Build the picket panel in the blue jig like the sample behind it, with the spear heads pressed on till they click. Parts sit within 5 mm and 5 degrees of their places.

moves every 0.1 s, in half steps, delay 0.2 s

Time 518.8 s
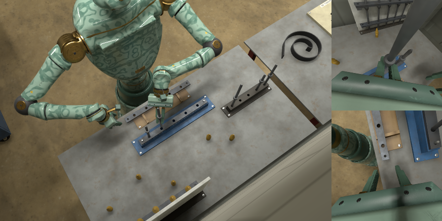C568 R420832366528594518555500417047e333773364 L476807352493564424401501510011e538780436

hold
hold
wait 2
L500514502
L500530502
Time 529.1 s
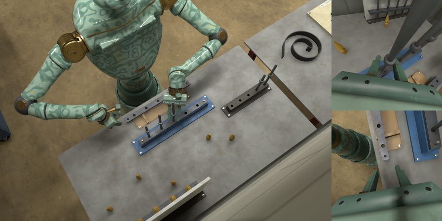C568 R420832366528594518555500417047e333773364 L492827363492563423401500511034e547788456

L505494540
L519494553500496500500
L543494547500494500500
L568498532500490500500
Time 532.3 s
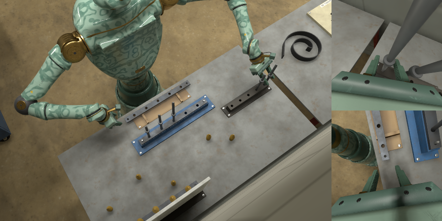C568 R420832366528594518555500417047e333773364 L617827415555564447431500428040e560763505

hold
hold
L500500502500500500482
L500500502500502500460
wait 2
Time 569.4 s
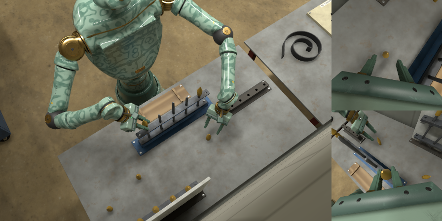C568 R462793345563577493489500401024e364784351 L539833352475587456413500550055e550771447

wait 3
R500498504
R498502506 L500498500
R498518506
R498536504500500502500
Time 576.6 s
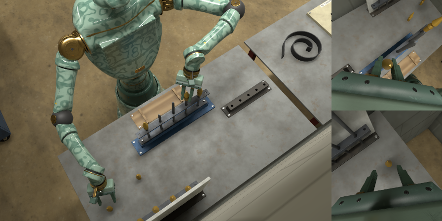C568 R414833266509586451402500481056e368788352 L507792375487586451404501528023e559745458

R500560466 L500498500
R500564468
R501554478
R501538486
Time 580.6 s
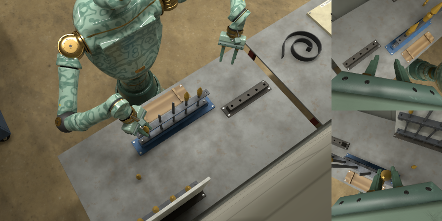C568 R467783339546587483469499405023e383775344 L553782417487587452404501528042e558746515

R543504571502474500500e546510505
R527506548500482498500
R514502523 L498498500
R503500508
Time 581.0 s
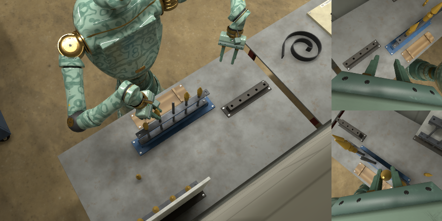C568 R477784356549587493488499401023e393777345 L553782417487587452404501528042e558746515

hold
hold
R500498500
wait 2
R498500498
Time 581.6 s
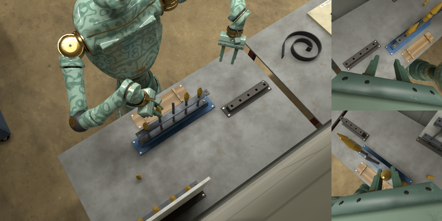C568 R477784356549587493488499401023e393777345 L553782417487587452404501528042e558746515

R498502498498498500500
R498518498
R498534500
R498536500
R498532500500502500500
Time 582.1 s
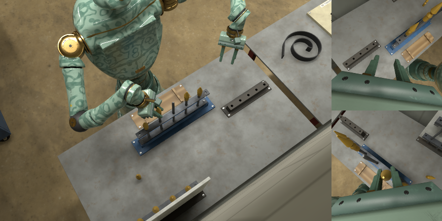C568 R477789355549587493489498401023e392780346 L553782417487587452404501528042e558746515

R498528500
R498530500
R500528500
hold
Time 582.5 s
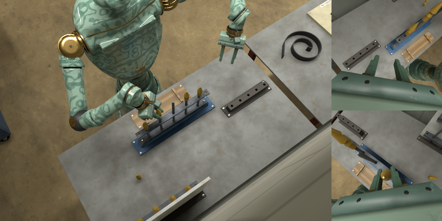C568 R477792356550587492488498401023e391784348 L553782418487587452404501528042e558746515

hold
R500520498
R500518498e503514508
R500508498
R502500498500500504519
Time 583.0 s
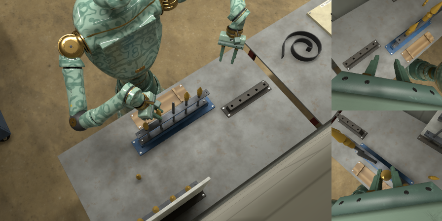C568 R477792356550586492488498401023e391785348 L553782418487587452404501528042e558746515

R502498498
hold
R498498502
R496496502
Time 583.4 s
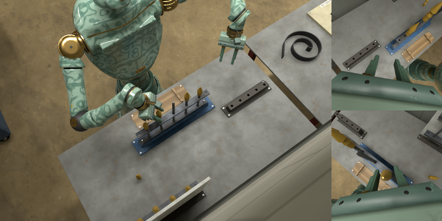C568 R477792355548587493488498401042e392784348 L553782417487587452404501528042e558746515

R480484501
R462470498500502500500
R451452487502508500500
R450440471502516500500
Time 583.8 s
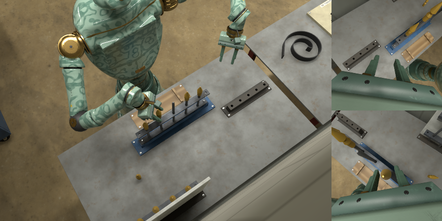C568 R474790355548587492488498401042e388781346 L553782417487587452404501528042e558746515

R459442453500526500500e467450484
R466452438500532500500
R468476436500534500500
R464498436500536500500
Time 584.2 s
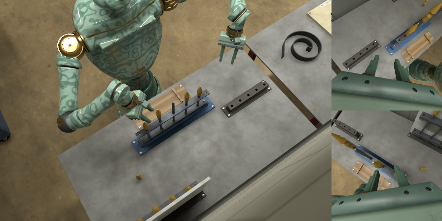C568 R465778348547587485473498404042e380770343 L553782417487587452404501528042e558746515

R462524438500538500500
R462546442500536500500e463528512
R461566448500534498500e461544521
R461578452500532498500e462550527
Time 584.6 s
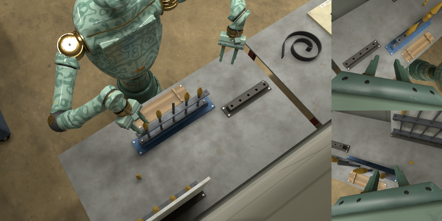C568 R457780334542587474448499414042e372771344 L553782417487587452404501528042e558746515

R463588456500532500500
R465590460500528500500
R469592460500526500500
R471592458500526500504
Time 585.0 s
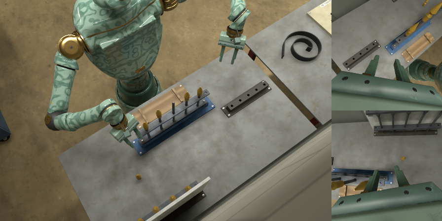C568 R449797324535587465429500429042e364781349 L553782417487587452404501528042e558746515

R477590457498524500500
R483590453498522500512
R493584448500520500500
R501576448500516500500
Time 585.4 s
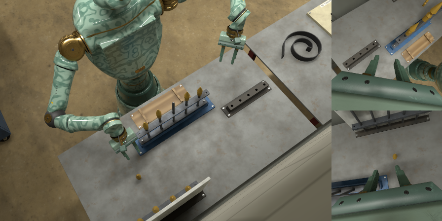C568 R444817314528587459417500444056e362789355 L553782417487587452404501528042e558746515

R509556457500510500500
R512534469500506500500
R509514483
hold
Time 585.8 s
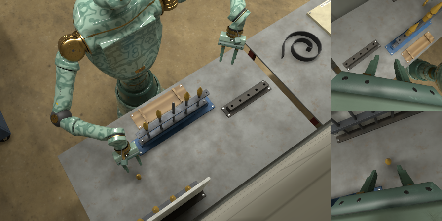C568 R444832303523587457412500453056e367794356 L553782417487587452404501528042e558746515

hold
hold
hold
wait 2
R501520490498500500500
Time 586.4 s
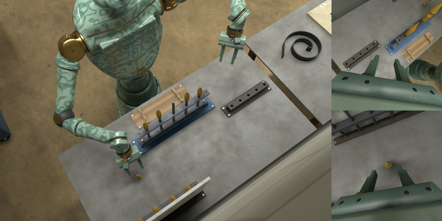C568 R445833302523587456412500453056e368794356 L553782417487587452404501528042e558746515

R505544480498500500494
R508562473
R508566473
R507558480
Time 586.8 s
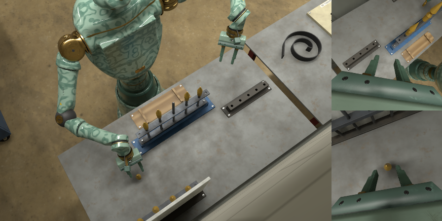C568 R446841298523587456412500453050e371796357 L553782417487587452404501528042e558746515

R505540488498500500500
R502520496
hold
hold
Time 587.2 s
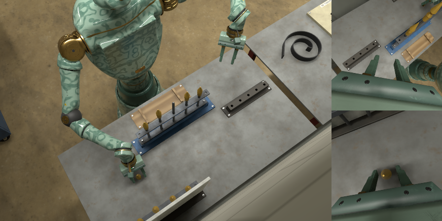C568 R447850294523586455411499454050e375798358 L553782417487587452404501528042e558746515

R500500500500500500460
R500500500500500500460
R500498500500500500471
hold
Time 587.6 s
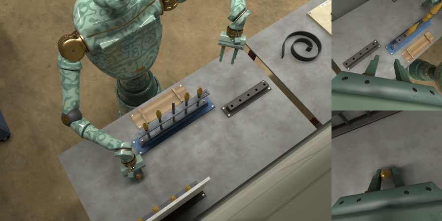C568 R447850294523586455411499454023e375798358 L553782417487587452404501528042e558746515

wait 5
R500496502
hold
hold
hold
R500474500
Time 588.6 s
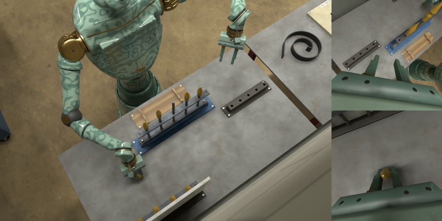C568 R447850294523586455411499454023e375798358 L553782417487587452404501528042e558746515

R504446504502498502500
R511420515502494502500
R520404527500490500500
R527400538500484500500
